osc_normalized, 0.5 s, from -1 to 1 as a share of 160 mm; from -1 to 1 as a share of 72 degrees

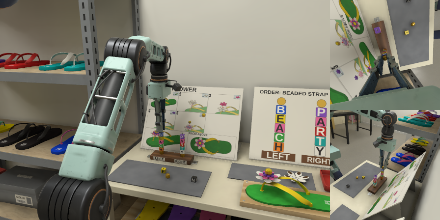R 614 142 136, 0 0 -100, -99 -15 0, 15. Base. Camera -305 -390 502, 84 47 -27, 48 -88 -3

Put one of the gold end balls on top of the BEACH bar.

[0.001, 0.001, -0.002, 0.001, 0.001, -0.238, 0.56, 0.000, 0.000, 0.000]
